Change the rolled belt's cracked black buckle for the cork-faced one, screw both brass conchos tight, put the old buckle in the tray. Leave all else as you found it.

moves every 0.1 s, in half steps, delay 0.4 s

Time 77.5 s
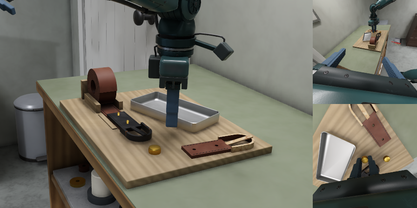C521 R510576416500600500491500400020e461499363 L422531509579533448439538431110e342578549

R500500500
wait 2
R500484500501508503500
R497470501502516508500
R492466502504524514500
R485472503505530516531
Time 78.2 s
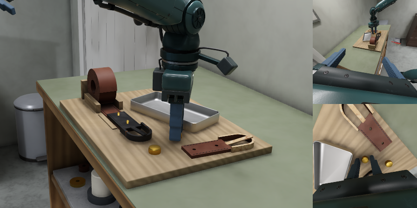C521 R511580416500600500486500401030e462500365 L422531509579533448439538431110e342578549

R477478504506534517500
R471484502508534518500
R469490503508534518500
R468494505510536519500
R467496507511534517500
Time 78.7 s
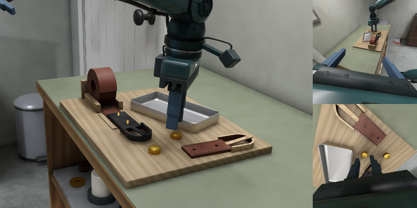C521 R510574416492600503470500405030e461499365 L422531509579533448439538431110e342578549

R467496507512534516500e485494473
R467496507513534514500e483492472
R468498508515534515500
R468500508516534513500
R471500507517534511500
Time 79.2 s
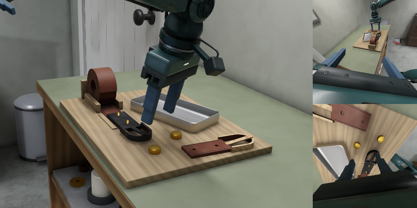C521 R502571417478596516441500419061e459499360 L422531509579533448439538431110e342578549

R478508506515532510500
R488514505513526509500
R494512503508516507500
hold
hold
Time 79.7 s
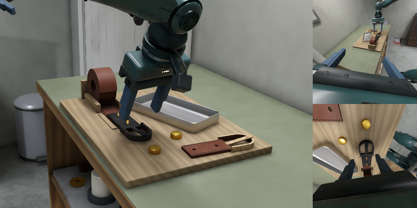C521 R493571419475590535419501441061e454500350 L422531509579533448439538431110e342578549

hold
hold
hold
hold
R501514498
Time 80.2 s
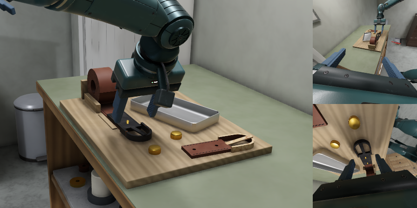C521 R492573420476586544412500452061e453502346 L422531509579533448439538431110e342578549

R501526498
R501530498e505500507
R501522498e504494509
R500512500
R500504500
hold
R498500499500500500474
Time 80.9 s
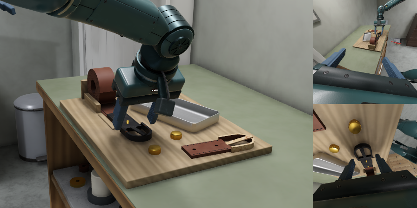C521 R492577419476587544412500452061e454503347 L422531509579533448439538431110e342578549

hold
R500500500
hold
hold
hold
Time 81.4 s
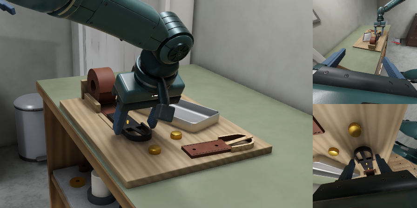C521 R492579419476587544412500452059e454502348 L422531509579533448439538431110e342578549

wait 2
R500496500
R500490500
R500486500
R500484500
R500482500
R500482500
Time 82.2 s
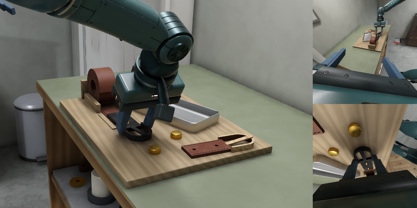C521 R492579419476587544412500452046e454502348 L422531509579533448439538431110e342578549

R500488500
hold
hold
hold
R499500497 B500500501
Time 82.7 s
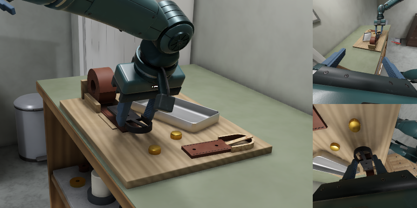C521 R492575419476587544412500452046e453501347 L422531509579533448439538431110e342578549

R499500493 B500500503
R498500487500502500500 B500500506
R497500480500504500500 B500500509
R496500475500506500500 B500500513
R496500470500506500500 B500500516
R495500468500506500500 B500500518
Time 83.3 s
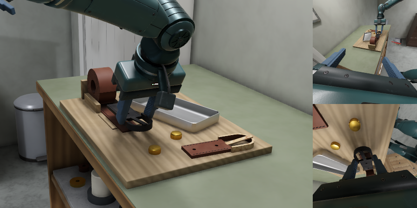C521 R492573419476587544412500452046e453501347 L421531510579533449439538430110e342578549

R493500462500508500500 B500500520
R493500459500510500500 B500500521
R494500458500510500500 B500500522
R494500458500508500500 B500500523
R494500458500508500500 B500500524
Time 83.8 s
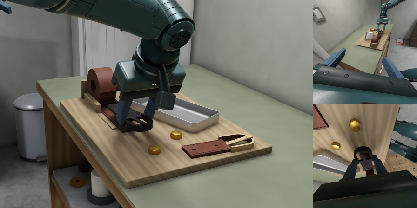C521 R492574419476587544412500452046e453503345 L417531513582533453443538427110e336578548

R493500459500508500500 B500500523
R493500459500508500500 B500500522
R493500462497508501500 B500500520
R495500468497508501500 B500500517
R497500473500506500500 B500500515
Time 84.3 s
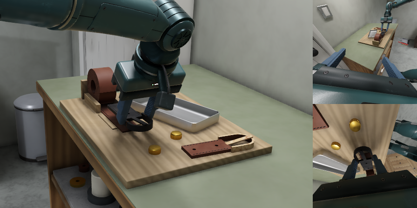C521 R492573419476587544412500452046e453509343 L411531518585532459449538423110e327578546

R496500477500504500500 B500500513
R498500483500504500500 B500500510
R500500488 B500500507
hold
hold
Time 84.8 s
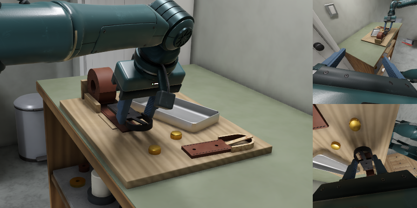C521 R492573419476587544412500452046e453521341 L405531521588532465454538420110e319578544

hold
R508484507500496500500
R517472514500490500500
R535476531500484500500
R551492544500478500500
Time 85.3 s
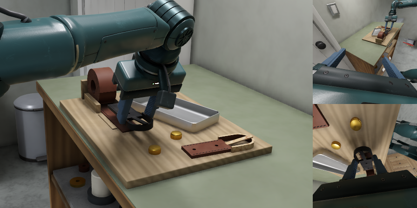C521 R492573419476587543412500452046e453527341 L403531522589533467456538419110e317578543

R563498555500476500500
R567500560500474500500
R562500557500476500500
R553500550501480498500
R538504535503486499500
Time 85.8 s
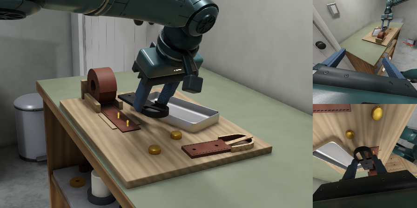C521 R500569426470587540420500440046e461507352 L403531522589533468456538419110e317578543

R523512520501490498500
R511512509500494500500
hold
R502500501
hold
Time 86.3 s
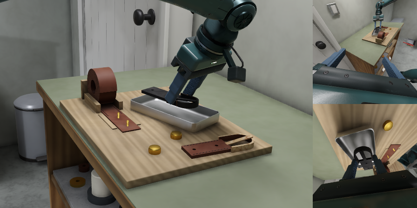C521 R514570439463587534432500427046e473502379 L403531522589533468456538419110e317578543

hold
R502512501
R504528500500498500500
R504534500500496500500
R503528499500498500510e504504514
R500518500500500500509
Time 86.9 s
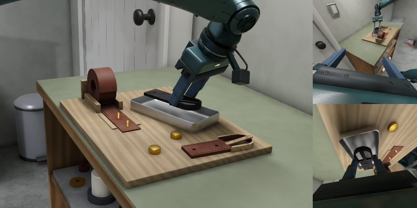C521 R515571440463587533433500425046e475503382 L403531522589533467456538419110e317578543

hold
hold
hold
hold
R500478500
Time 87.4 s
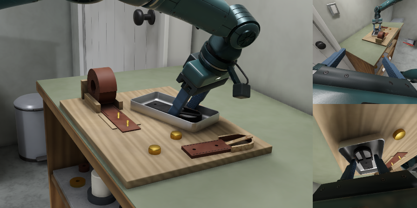C521 R515578440462587532434500424053e476505385 L403531522589533467456538419110e317578543

R501458498499498497500
R503454490495488493500
R508466482489478487500
R516478475486472483500
R521486470486470481505
R521494466488470480500
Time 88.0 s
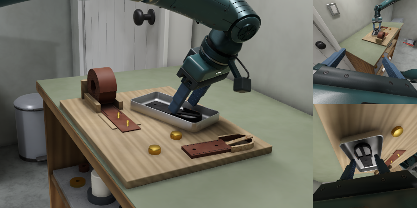C521 R515574440463587532435500424055e475503384 L403531522589533467456538419110e317578543

R521500466489472478500
R524502465491472479500
R525500468491472479500
R525502468492472477500
R523502467494472478500
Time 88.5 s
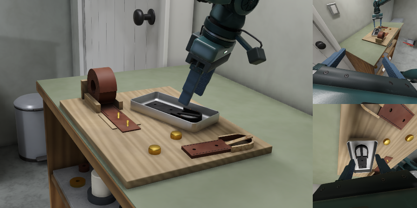C521 R519568433471595515455500411060e474498386 L403531522589533467456538419110e317578543

R525500468496470477500
R525500471496470477500
R525500471496472477500
R525500471497472476500
R525500471500472475500
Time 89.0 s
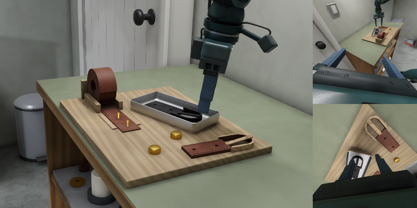C521 R525569425487599503477500403060e472495382 L403531522589533467456538419110e317578543

R524498472502472476500
R524500472503472479500
R523504474503470479500
R522510476505472478500
R518516480505472478500
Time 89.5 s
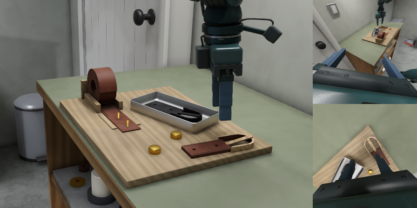C521 R533569417510599501506500400060e468494373 L403531522589533467456538419110e317578543

R512522491506476481500
R507526499506480485500
R503516504505488491500
R499506502
hold
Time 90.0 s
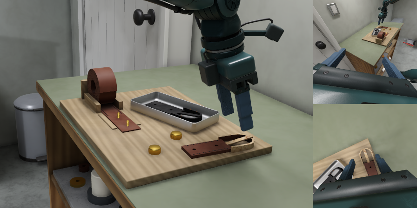C521 R539571410529595510532500405060e465498361 L403531522589533467456538419110e317578543

hold
hold
hold
hold
R497514496
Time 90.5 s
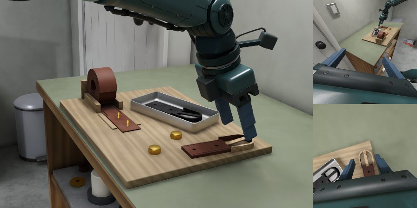C521 R539574410534593516541500409060e463502357 L403531522589533467456538419110e317578543

R497526494
R496528495
R496522498
R498512499
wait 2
R500500500500500500475
hold
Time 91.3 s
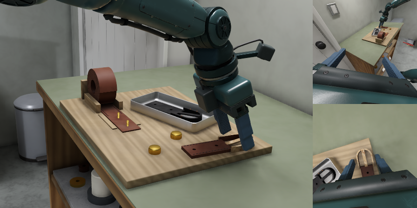C521 R539579409534593515541500409060e464503357 L403531522589533467456538419110e317578543

hold
hold
hold
hold
R500478500
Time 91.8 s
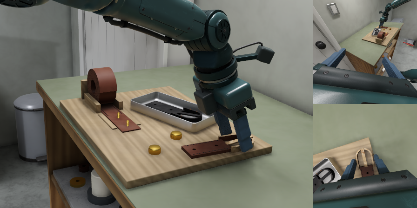C521 R539580409534593516541500409048e464504357 L403531522589533467456538419110e317578543

R500458500500504500500
R495452502500516500500
R489464503500530500500
R481476505498536499500
R473486508500538500500
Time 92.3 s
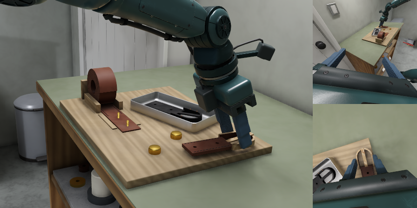C521 R539578409534593515541500409046e463503357 L403531522589533467456538419110e317578543

R467494509500538500500
R466498511500538500500e498480512
R466500511500536500500
R466500511502536501500
R465500510500538500500
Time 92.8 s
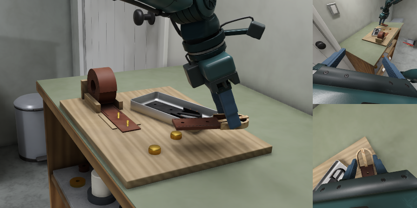C521 R534569411538593505513500401046e461497358 L403531522589533467456538419110e317578543

R464500512500538500500
R464500512500538500500
R465500510502536501500
R465500510502536501500
R464500512499538502500
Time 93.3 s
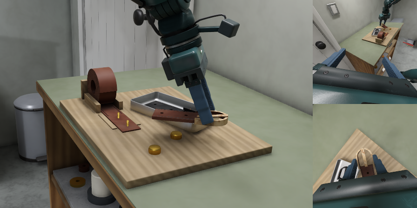C521 R525569413537592492479500402046e461491362 L403531522589533467456538419110e317578543

R464500512499538502500
R464500512500536500500
R464500512500536500500
R464500512500536500500
R464502512502538501500
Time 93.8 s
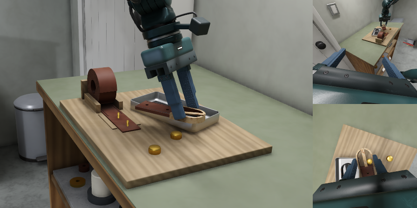C521 R515569416532593480448499415046e462485369 L403531522589533467456538419110e317578543

R464504512502538501500e507500516
R472508510500534500500e515514510
R478514506500530500500e515514510
R489512503500518500500
hold
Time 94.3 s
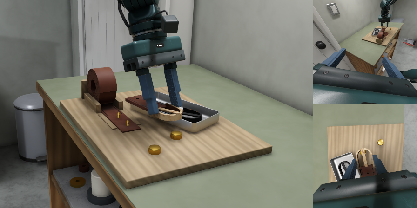C521 R505570419523593471422500437046e462481377 L403531522589533467456538419110e317578543

hold
hold
hold
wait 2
R487504495
R473508487
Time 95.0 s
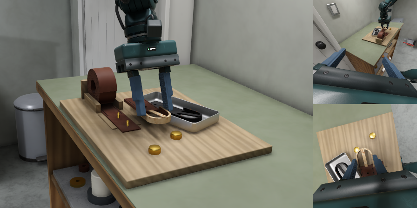C521 R502572421518593467412500452046e465483379 L403531522589533467456538419110e317578543

R466510483
R466510483
R475510488
R485510494
R492508498
hold
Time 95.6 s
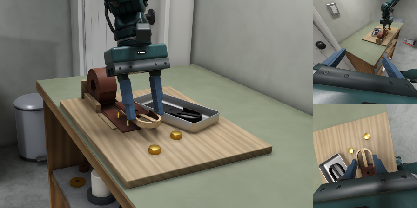C521 R496573418518593467412500452046e463483377 L403531522589533467456538419110e317578543

R500500500
hold
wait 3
R501500498
R500502496
R499506497
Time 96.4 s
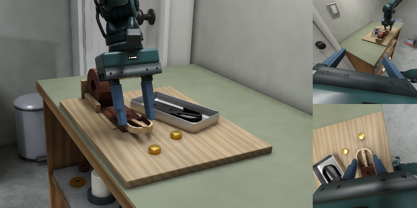C521 R493575417518593467412500452046e463483375 L403531522589533467456538419110e317578543

R500508500
R500508500
R500508500
R500508500
R500510500
R500508500
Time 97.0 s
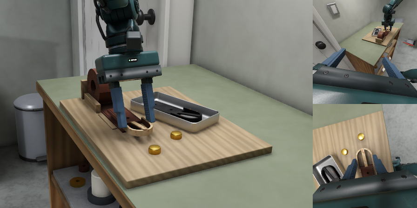C521 R493576416518593467412500452046e463483375 L403531522589533467456538419110e317578543

R500508500
hold
R500502500
hold
hold
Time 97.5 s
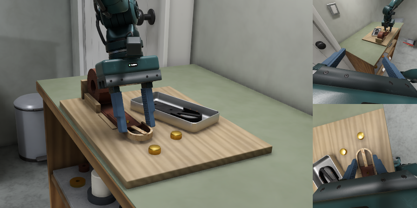C521 R493578416518593467412500452046e464484376 L403531522589533467456538419110e317578543

R500502500500500500510
hold
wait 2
R500490500502498501500
R501474498504494502500
R505468491507486504500
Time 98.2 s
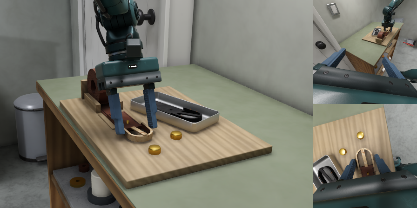C521 R493579416518593467412500452056e464484376 L403531522589533467456538419110e317578543

R509476484511478506500
R513486477513470509475
R515496472512468511500
R516500470512468511500
R515500472512470511500
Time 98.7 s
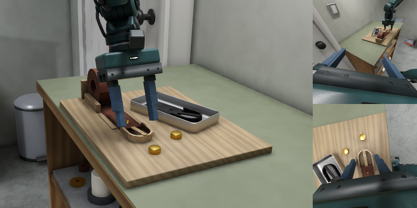C521 R494574415518594472416500446056e462484371 L403531522589532467456538419110e317578543

R514500471511468513500
R515500469508468514500
R515502469508468514500e486550463
R514502471508468514500e488548468
R509508475507470516500
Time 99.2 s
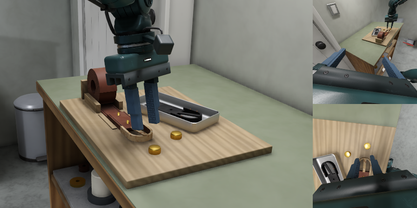C521 R498573408514598488435500424031e456494353 L403531522589532467456538419110e317578543

R505516482505474512500
R503518490502482508500
hold
R501502498
R500498500500500500500
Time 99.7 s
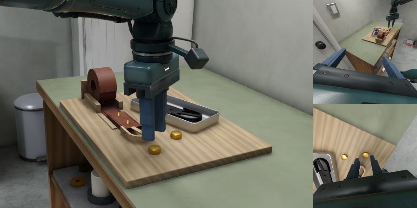C521 R501574401503600499458500409031e453506344 L403531522589533467456538419110e317578543

hold
hold
hold
hold
R500512500
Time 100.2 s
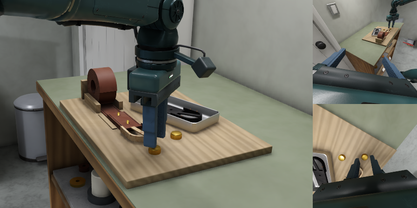C521 R501576400500600500464500407031e453508343 L403531522589533467456538419110e317578543

R500520500
R500522500
R502518501
R502510501
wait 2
R500500500500500500478
